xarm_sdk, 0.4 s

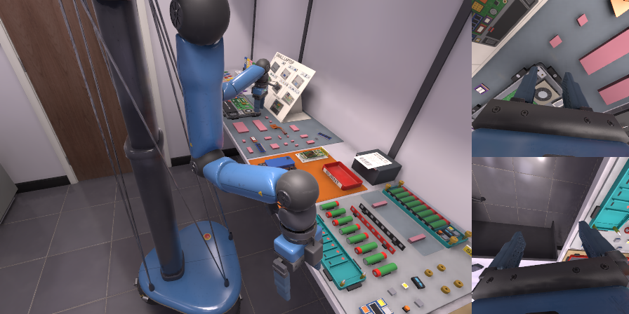R 240 -532 88, 12 -23 -97, 89 46 0, 94. L 426 406 50, 0 1 -100, -66 -75 -1, 44. Base. Camera 33 -763 602, 18 79 -59, 98 -21 3
right.set_servo_cartesian([240.4, -531.7, 88.4, 180.0, 14.7, 117.1])
right.set_gripper_position(850)
left.set_servo_cartesian([426.2, 405.9, 49.6, -179.5, 0.2, -41.3])
left.set_gripper_position(401)
base.move(0.0, 0.0, 0.0)

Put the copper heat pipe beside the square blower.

right.set_servo_cartesian([240.5, -531.4, 88.4, 180.0, 14.7, 117.1])
left.set_servo_cartesian([454.9, 312.6, 49.2, -179.6, 0.0, -69.7])
base.move(-0.1, -0.2, 0.0)
